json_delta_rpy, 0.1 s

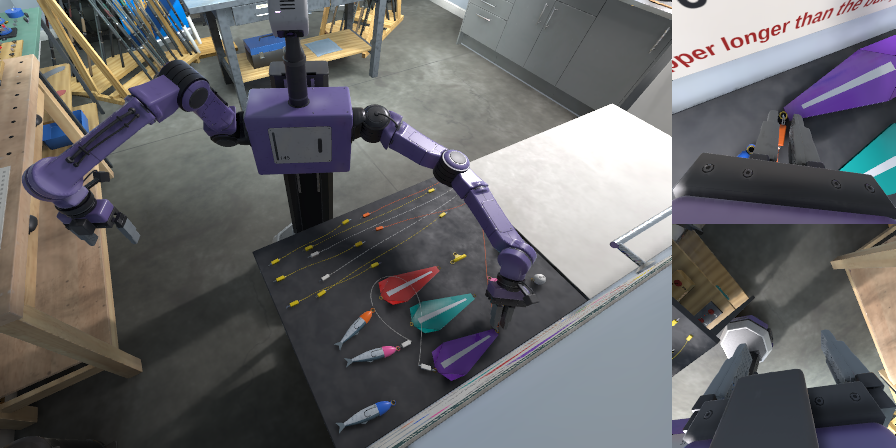R 488 -468 274, 0 0 -100, 0 -100 0, 94. L 675 563 26, 58 -10 -81, -16 -99 0, 18. Base. Camera 955 64 934, -59 4 -81, 6 100 1

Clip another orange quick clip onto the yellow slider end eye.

{"left": {"position": {"x": -6.0, "y": 1.2, "z": 15.4}, "rotation": {"roll": 0.0, "pitch": 0.3, "yaw": 3.0}}}
